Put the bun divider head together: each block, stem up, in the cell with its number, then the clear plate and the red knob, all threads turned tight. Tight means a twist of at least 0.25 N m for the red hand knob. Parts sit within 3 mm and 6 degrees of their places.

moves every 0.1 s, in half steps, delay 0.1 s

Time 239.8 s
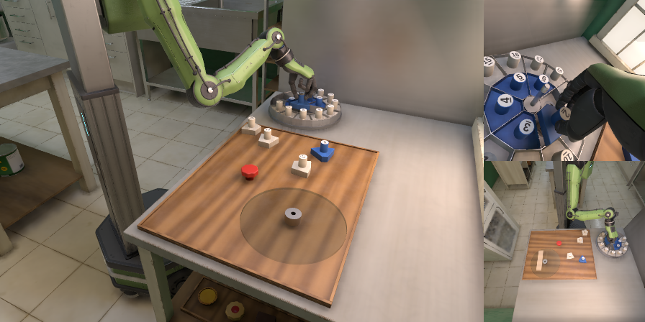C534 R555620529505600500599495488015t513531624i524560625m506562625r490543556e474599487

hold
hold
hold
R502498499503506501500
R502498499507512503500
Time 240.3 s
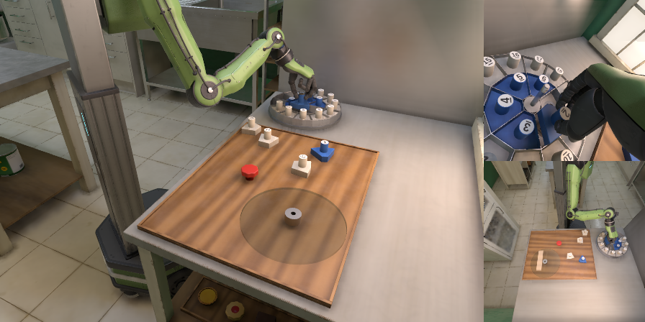C534 R555620529505600500599496488015t514532624i524561625m506562625r490543555e474599487

R502498499504510502500
hold
hold
R499504498
R499510498
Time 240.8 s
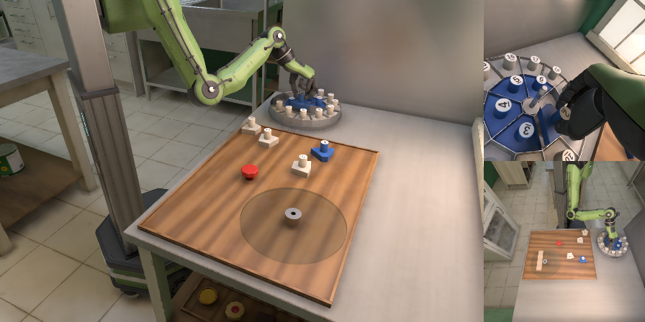C534 R555619529503600503598497482015t514532624i524561625m506562625r490543555e475599488

R499514498501500502500
R500516500
R500522500
R500526500501500502500
R500526500
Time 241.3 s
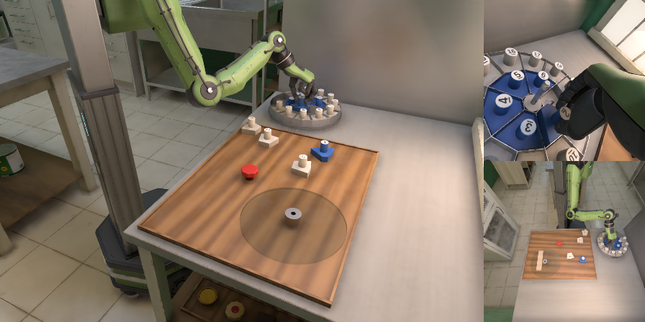C534 R555624528502600503598498482015t514532624i524561625m506562625r490543555e473599487

R500522500503500501500
R500514500
hold
hold
Rt502511497i498493498m500495498
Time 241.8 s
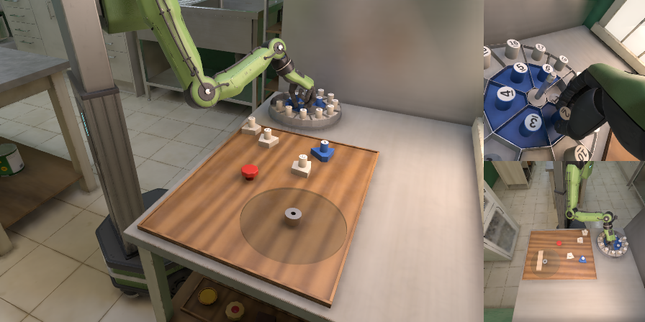C534 R555628528502600504598499482015t514532624i524561625m506562625r490543555e472600487

Rt501504499i499498499m500498499
Rt500499500i500501500m500501500
Rt500498500i500502500m500502500
Rt500497500i500503500m500503500
Rt500497500i500503500m500504500
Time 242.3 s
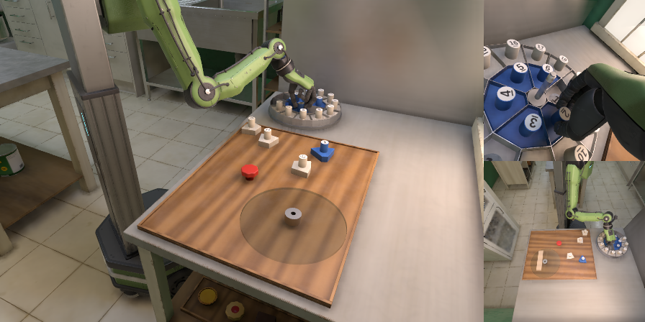C534 R555628528502600504598499482021t514529624i524564625m506565625r490543555e472600487

Ri500503500m500503500
Rt501498500i500503500r500498505
R500496500m500501500r500499505
R500472500497500499500r500499505
R498444497496500498500i500501500r500499505
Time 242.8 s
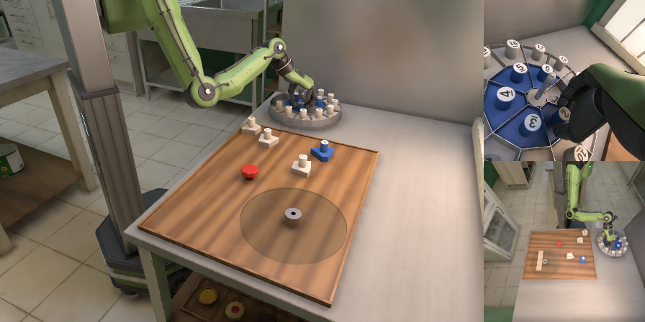C534 R555626528502600504598499482027t514526624i524568625m506568625r490542561e473599487

R487430484491500497500r500499505
R475436469486498497500r500499504
R459462445480498499500
R447490427476498499500
R443504420476496499500
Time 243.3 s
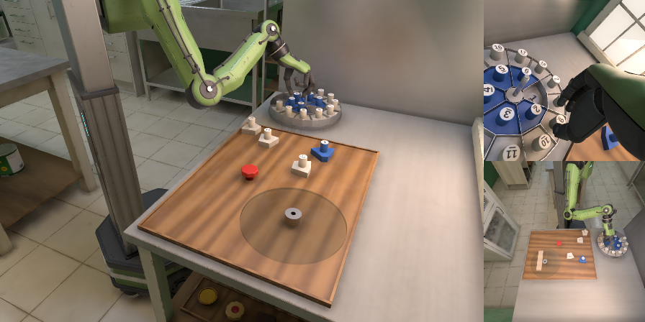C534 R547614517505599489598494484028t515526624i524568625m506568625r490540566e473595476

R441508421475496502500
R440508422475496502500
R441508421475496502500
R441506421474496505500
R442504423473498506500
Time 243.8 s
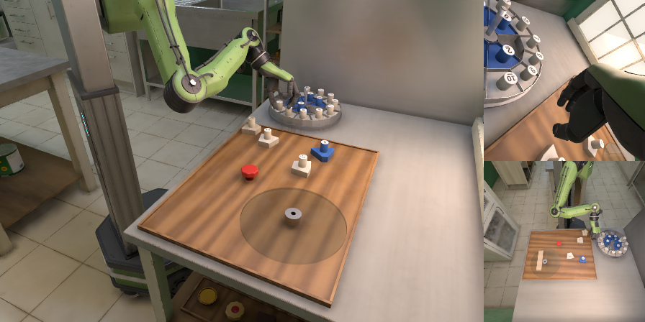C534 R531615494504594467599492490028t515526624i524568625m506568625r490540566e464582451

R449504433477498505500
R459504448482498505500
R477502472488498503500
R492500491
hold
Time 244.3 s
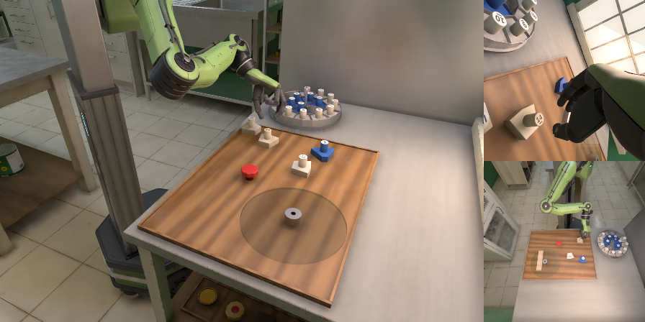C534 R522616482502589454600494493028t515526624i524568625m506568625r490540566e463569440

hold
hold
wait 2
R500502500
R500502500500500500500
hold
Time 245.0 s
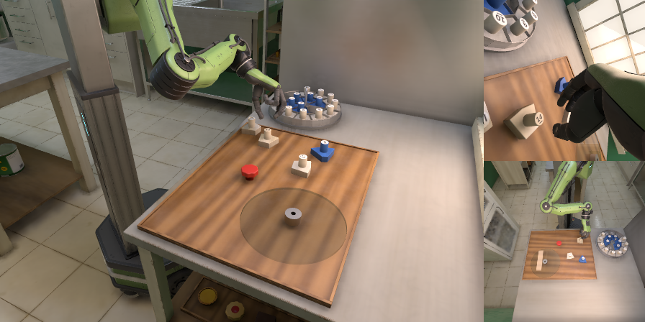C534 R522616482502589454600494492028t515526624i524568625m506568625r490540566e463569440

hold
R500522500502500503500t500497500i500503500m500503500
R501544502506500506500
R500550500507500507500
R500544500506500506500
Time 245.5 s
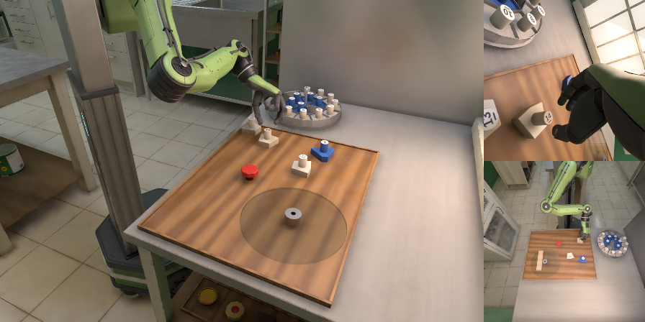C534 R522623483499590457600498492033t514523624i524571625m506571625r490540566e460572441

R500538500506500506500
R498530501
R500516500
hold
R499500503500500500500
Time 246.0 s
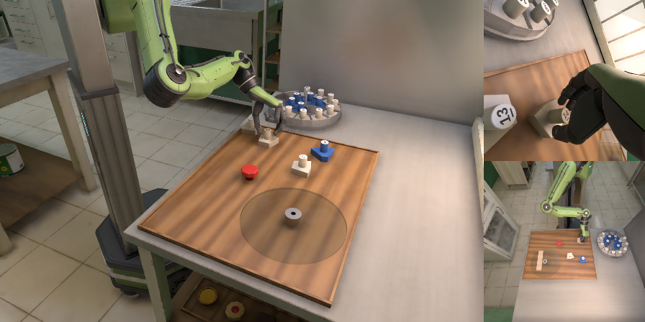C534 R522630482496591460600501492034t514523624i524571625m506571625r490540566e457575443

hold
hold
Rt501504500i500496500m500497500
Rt501508500i500492500m500493500
Rt501505500i500498500m500498500r500500499
R500500500t500501500i500498500m500498500r500499500
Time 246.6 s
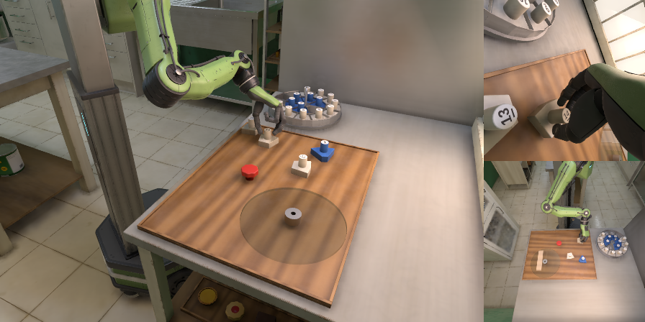C534 R522630483496592460600501492024t515528624i524566625m506566625r490540566e457576443

Rt500503500i500495500m500496500r500500501
Ri500495500r500500501
Ri500496500m500496500
Rt500503499i499498499m500499499r500500499
Rt501510497i499496498m500497498r500500497
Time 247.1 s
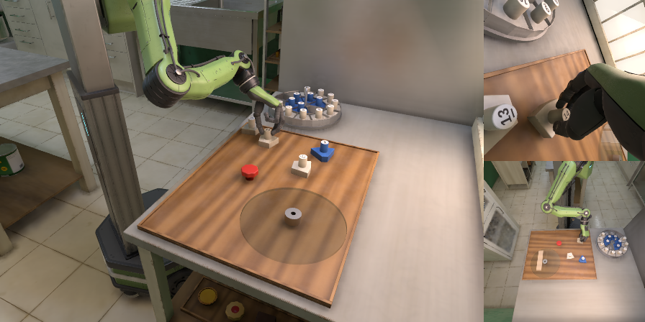C534 R522630483496592460600501492019t515529624i524563626m506563625r490540566e457576443

R500500500t501516495i499493497m500494497
R500496500i499492498r500500497
R498472501498500497500m500493498r500500497
R498446504493498493500i498491498r500500497
R502426511490496492500t502514496r500500497
